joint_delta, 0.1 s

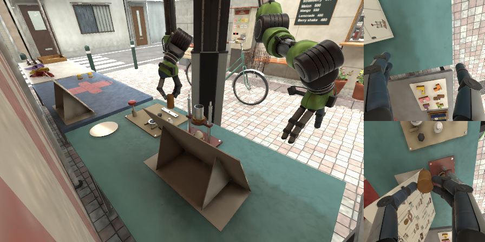R joints -19 -4 116 -36 -91 -123, 458 -162 1056, 2 -1 -100, -70 71 -2, 28, tips 0 -23 146, 12 23 147, -12 22 147. L joints 4 42 46 -35 -108 -64, 660 324 1033, 0 0 -100, -58 82 0, 126, tips 0 75 145, 12 -74 147, -12 -74 147. Torso joints 821. Base. Camera 1168 19 1358, -84 -15 -52, -16 99 -4

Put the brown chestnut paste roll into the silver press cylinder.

R392546485478435536497t500502500i500498500m500499500 B500500500
